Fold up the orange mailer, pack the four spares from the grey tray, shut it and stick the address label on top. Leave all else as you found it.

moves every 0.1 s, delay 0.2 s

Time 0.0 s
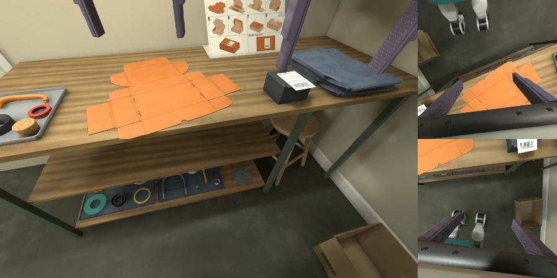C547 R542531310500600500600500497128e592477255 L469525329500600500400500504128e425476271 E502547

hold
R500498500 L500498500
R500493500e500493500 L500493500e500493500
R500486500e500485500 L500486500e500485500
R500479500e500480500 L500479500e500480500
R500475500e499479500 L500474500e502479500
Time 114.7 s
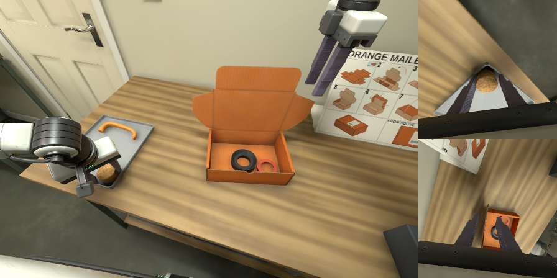C548 R567566347500600500494500400044e593519280 L419620316479594528419499441059e368534267 E509549

L499505499499500499494
hold
L499505499499500500494
hold
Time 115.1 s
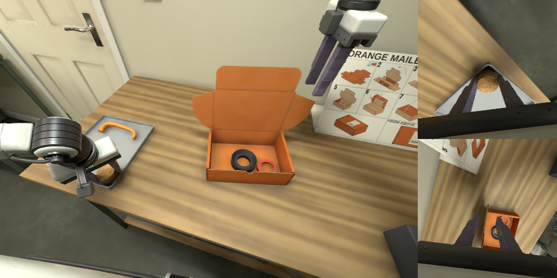C548 R567566347500600500494500400044e593518280 L419620316480594528419500441052e368534267 E509549

hold
hold
L502487500499499499500
L507470500499497499500
L523466503500492500500
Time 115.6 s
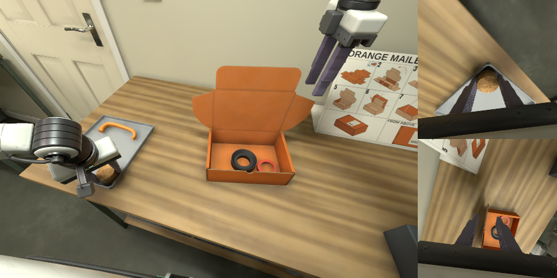C548 R567566347500600500494500400044e593518280 L419620316479594528419500441052e368534267 E509549

L540473504500487501500
L552480507500483501500
L558484507500481500500e558480558
L561486506500480499500e564483550
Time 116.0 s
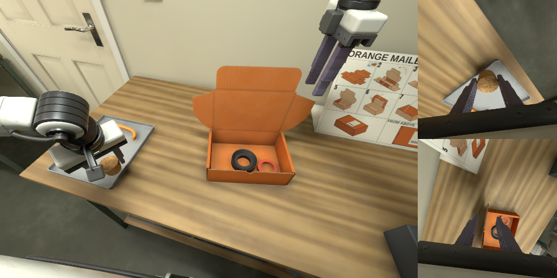C548 R567565347500600500494500400044e593518279 L429608316477594525427500432052e375529278 E509549

L562486506500481499500
L561487506500482500500
L560489506501482500500
L560492506501484499500
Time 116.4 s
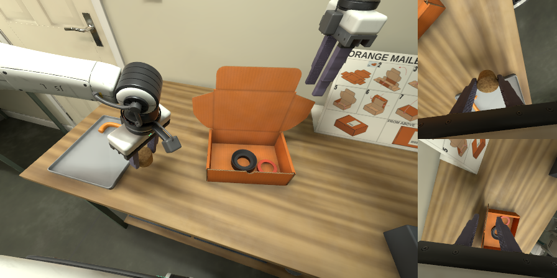C548 R567566347500600500494500400044e593518279 L455602319470594517450499414052e402522300 E509549

L559495506501485499500
L558499506501486499500
L556501506501488499500
L553502507501489499500
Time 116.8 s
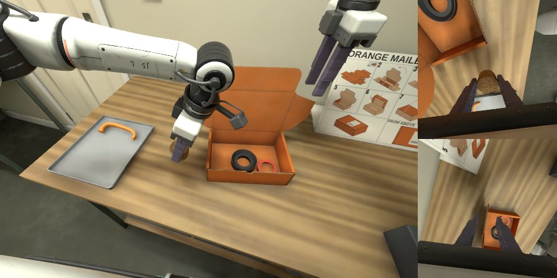C548 R567566347500600500494500400044e593518279 L481598321466594508473499404052e430522308 E509549

L548505506501490499500
L533511505501494500500
L516519504501497500500
L505527503501499499500
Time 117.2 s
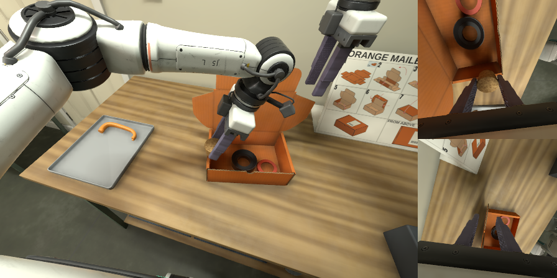C548 R567566347500600500494500400044e593518279 L504599323466594502491499400052e454525307 E509549

L500533501
L499535501
L500533501
L500526500
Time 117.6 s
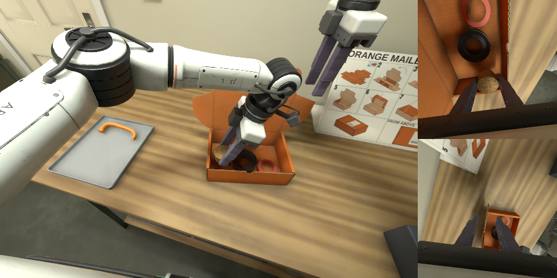C548 R567566347500600500494500400044e593518279 L508610324466594502494500400052e460532306 E509549

L500518500
L500509500
hold
hold
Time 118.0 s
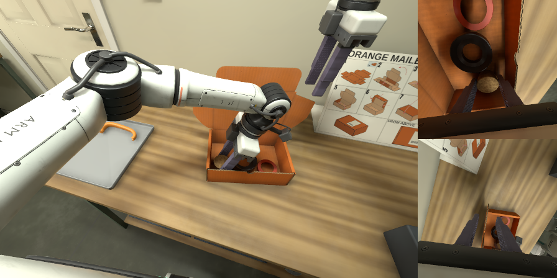C548 R567566347500600500494500400044e593519279 L508621324466594502494500400052e461538306 E509549

L500504500500500500510
L500504500500500500509
hold
hold
hold
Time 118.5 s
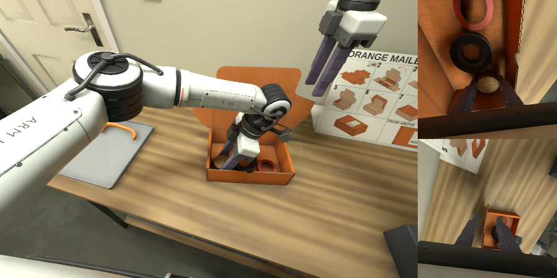C548 R567566347500600500494500400044e593519280 L508621324465594502494500400052e461538306 E509549

hold
hold
hold
L501496500
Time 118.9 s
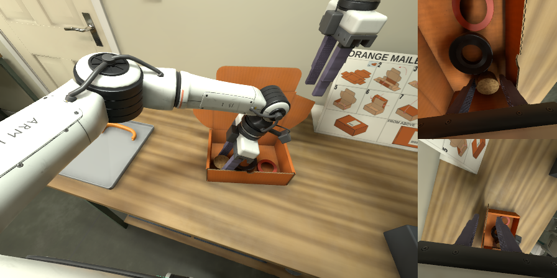C548 R567566347500600500494500400044e593519279 L508622324465594502494500400061e461539306 E509549

L509476500
L515456500500500499500
L509452501500498499500
L495460503500496498494e489474501
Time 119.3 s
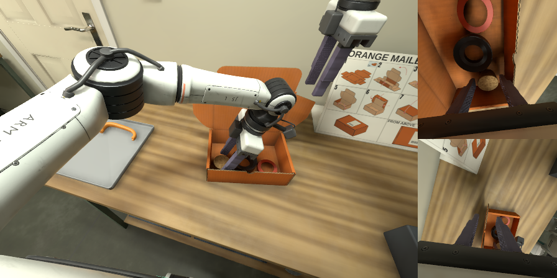C548 R567566347500600500494500400044e593518279 L511615324466594502494500400061e462537306 E509549

L473475507500492496500e466481508
L453489511500489495500e444490511
L442497513500486493500e430495508
L439499513500485493494
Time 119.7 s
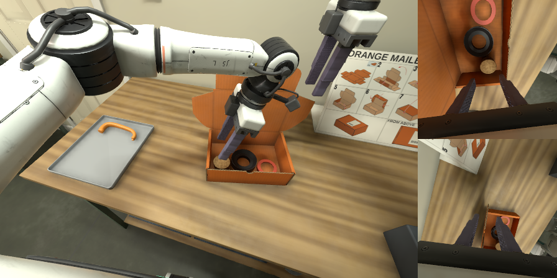C548 R567566347500600500494500400044e593519279 L504600326470595500503501400056e456526307 E509549

L438501515502484493500
L439503518503482492494
L439505520505480491500
L440506522506479491500
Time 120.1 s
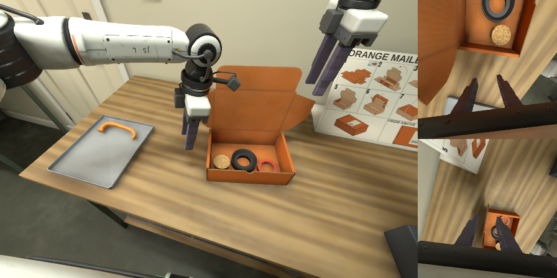C548 R567565347500600500494500400044e593518279 L478600332482598497526502403043e425525308 E509549

L441507523507478491500
L441507525507477491500
L440507526508476490500e454509467
L440507525508476490497e460508466
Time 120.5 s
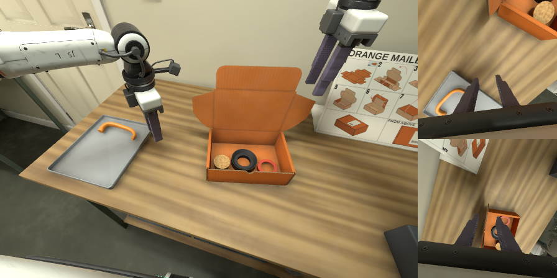C548 R567565347500600500494500400044e593518279 L452603342497600503555504417043e397528298 E509549

L440507525508477491500e466508466
L441507525508477491500e473510470
L444507524508479492500e479508474
L448507521507482493500e485506480
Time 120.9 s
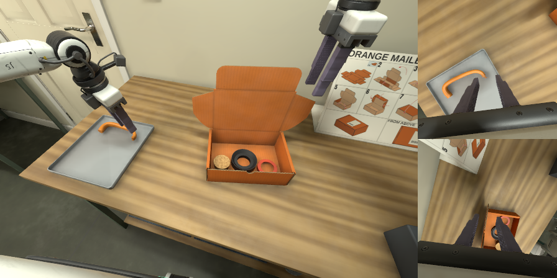C548 R567566347500600500494500400044e593518279 L426606354509598515581502442043e379532283 E509549

L455506518506486495500
L460505516505489497500
L464505514504491498500
L469505512504493499500
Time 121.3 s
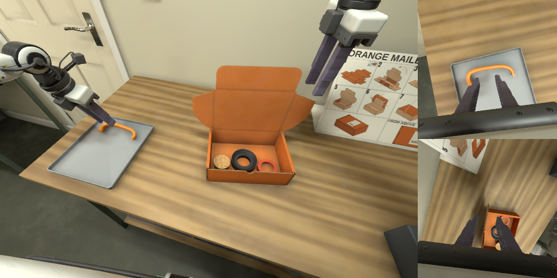C548 R567566347500600500494500400044e593518279 L405608362513595527593497464040e372535274 E509549

L481504506502496500500
L493501502
hold
hold
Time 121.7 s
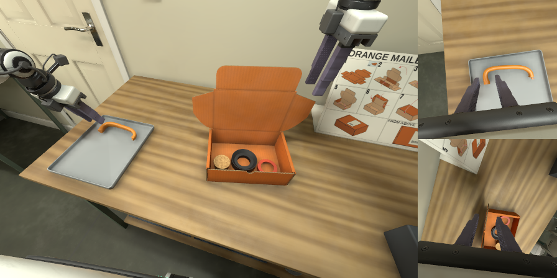C548 R567566347500600500494500400044e593518279 L394610366513594532596496472040e370537272 E509549

hold
hold
L500512502500501500500
L499524504
L498527503500501500500
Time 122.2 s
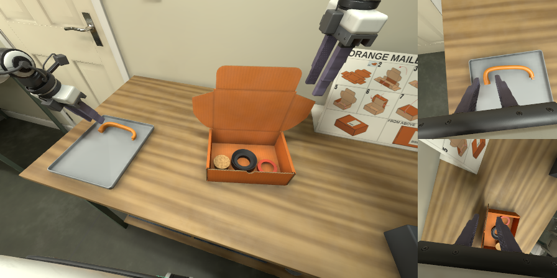C548 R567566347500600500494500400044e593518279 L394610366512594532596497472040e371537272 E509549

L499522501
L500515500
L500509500
hold
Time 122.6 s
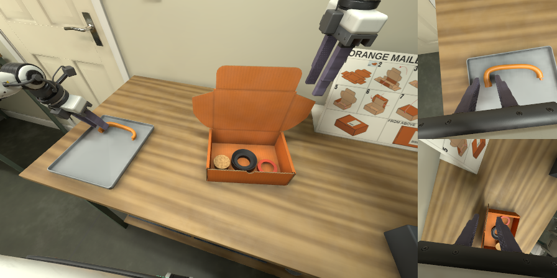C548 R567566347500600500494500400044e593518279 L394620368513594531596497471040e372539274 E509549

L500501500
L500500500500500500494
hold
hold
hold
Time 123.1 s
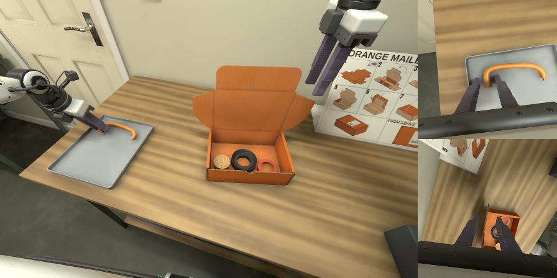C548 R567566347500600500494500400044e593518279 L394623368513594532596497471040e372540275 E509549

L500500500500500500494
hold
L500500500500500500494
hold
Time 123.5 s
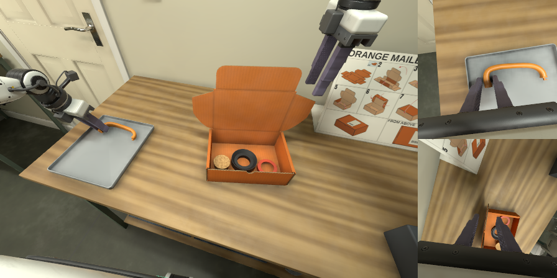C548 R567566347500600500494500400044e593518279 L394623368513594532596497471028e372540275 E509549

L500500500500500500494
hold
L500500500500500500494
hold
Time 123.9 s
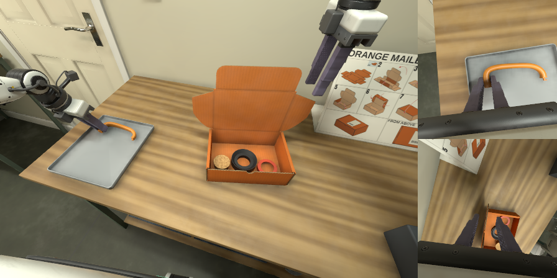C548 R567566347500600500494500400044e593518279 L394623368513594532596497471019e372540275 E509549

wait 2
L502482499
L506465496500499500500
L519465488500497500500
L533477479500494500500
L542484473500492500500e495492489
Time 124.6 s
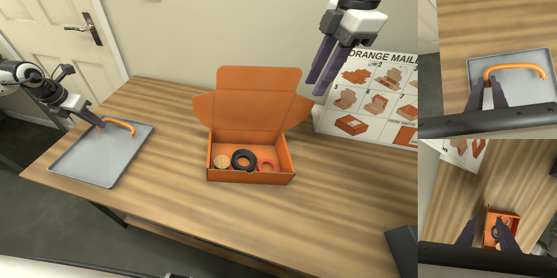C548 R567566347500600500494500400044e593518279 L395615367513594532596497471018e371538273 E509549

L546487470499491500500
L548489469499491499500
L549489469499491499500
L549489469499491499500
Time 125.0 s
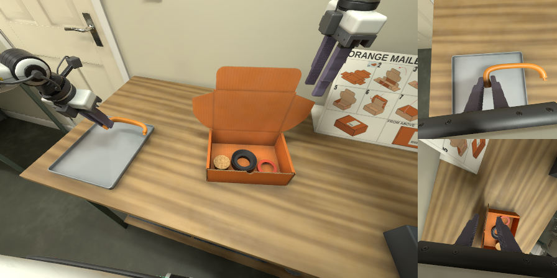C548 R567566347500600500494500400044e593519279 L411607356508594533598498482018e369536269 E509549

L550489470500492500500
L550490474500493500500e516491524
L551492479499494499500e523490531
L553495485499495499500e529492536
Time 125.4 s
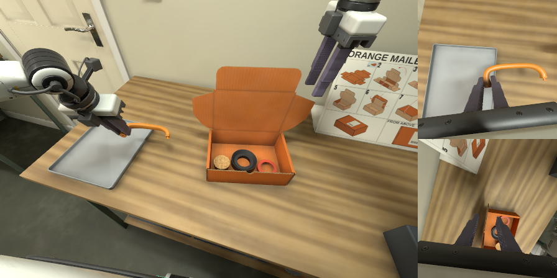C548 R567566347500600500494500400044e593519279 L433602343504594535600498495018e371535273 E509549

L555498490e537492539
L557499495
L557500498
L557500499
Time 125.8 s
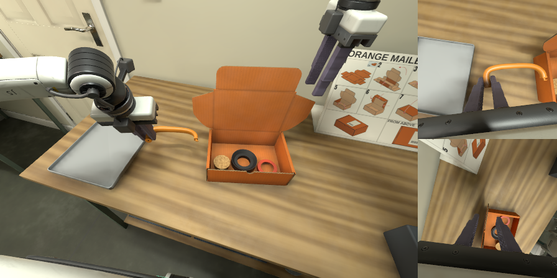C548 R567566347500600500494500400044e593518279 L456600335502594534600497502018e384530288 E509549

L557500499
L557500499e555497524
L557500500e556496519
L557500500e555498514
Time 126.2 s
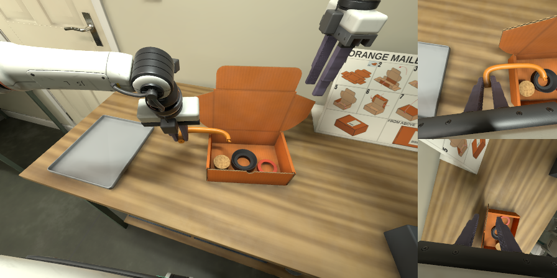C548 R567566347500600500494500400044e593518279 L480599335502594534600497502018e405529302 E509549

L554501500
L541505502
L526512504
L512520506
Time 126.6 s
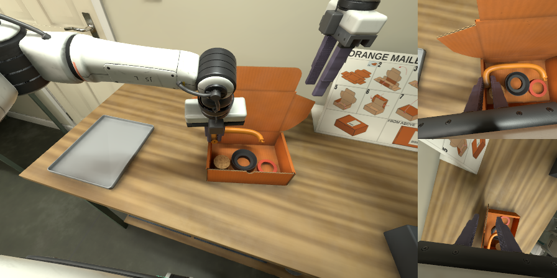C548 R567566347500600500494500400044e593518279 L505600334502594534600498502018e429528309 E509549

L503527506
L500532505
L499533503
L500528502
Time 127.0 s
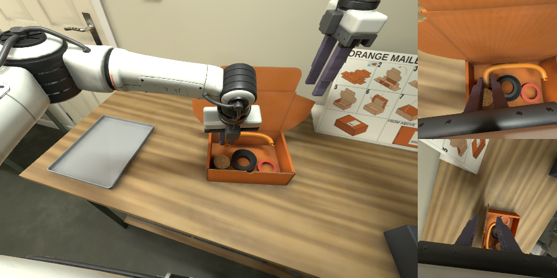C548 R567566347500600500494500400044e593518279 L512608336502594534600497502018e436533310 E509549

L500522501
L500515500
L500510501
L500505500
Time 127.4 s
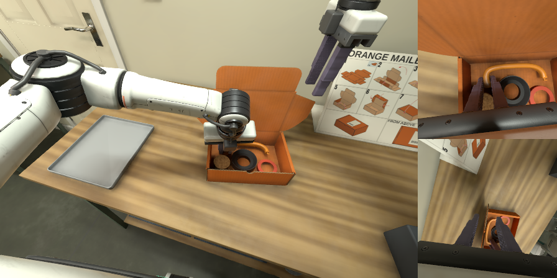C548 R567566347500600500494500400044e593518279 L512620337502594534600497502018e437540310 E509549

hold
hold
hold
L500500501500499500510
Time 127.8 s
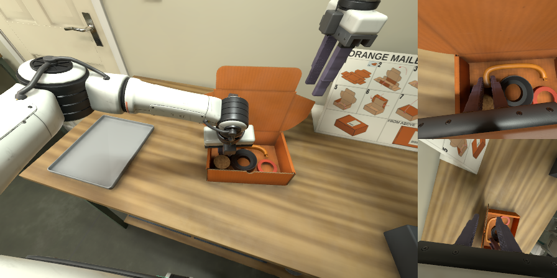C548 R567566347500600500494500400044e593518279 L512623337503594534600497502018e437541310 E509549

L500500501500499500509
hold
hold
hold
hold
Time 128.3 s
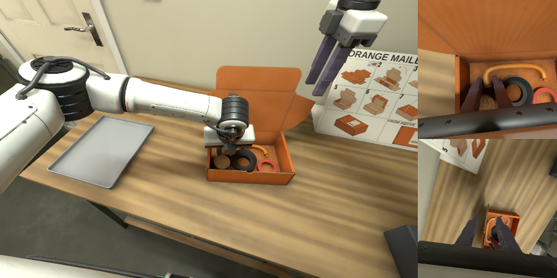C548 R567566347500600500494500400044e593518279 L512623337502594534600497503028e438541310 E509549

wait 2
L499487494
L499465484
L498451479500502501500e494471500
L497450479499505501500e493468498
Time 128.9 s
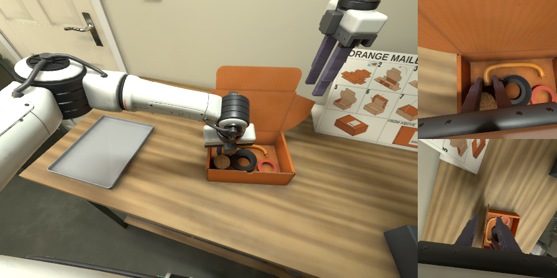C548 R567566347500600500494500400044e593518279 L512619335502594534600496503027e437540309 E509549

L494457485498512503503e488473497
L491466492496522505500
L488471498495530506506
L486476501494534506500
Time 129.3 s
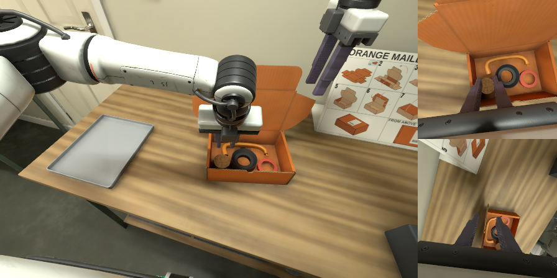C548 R567565347500600500494500400044e593518279 L510598328504595532599499489027e433528309 E509549

L486478502494536507500
L485478503494536507500
L485478502494536507505
L484477503495536507500
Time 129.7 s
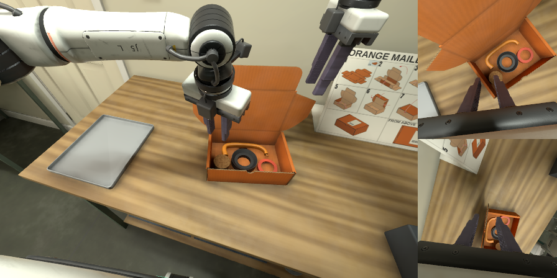C548 R567565347500600500494500400044e593518279 L504588328509597521581505441033e424523307 E509549

L484477503495537507503
L484477503494536507500
L485479505495533506503
L487481508496529505500
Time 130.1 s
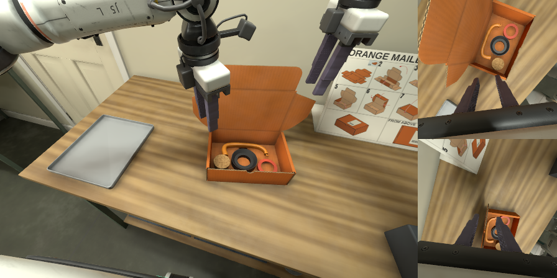C548 R567565347500600500494500400044e593518279 L497578330507599508538505408041e420521306 E509549

L490484513497523505500
L494486520498516504500
L497489525499510502500
L499492529
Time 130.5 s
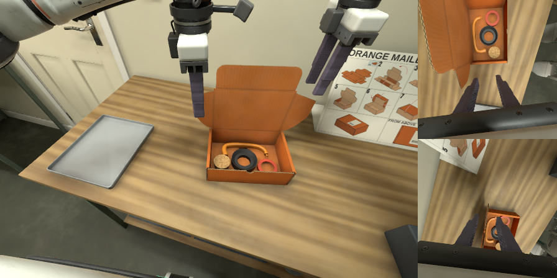C548 R567565347500600500494500400044e593518279 L492570334501600501500501400044e422518306 E509549

L501493532
L502493532
L502495525
L501498512
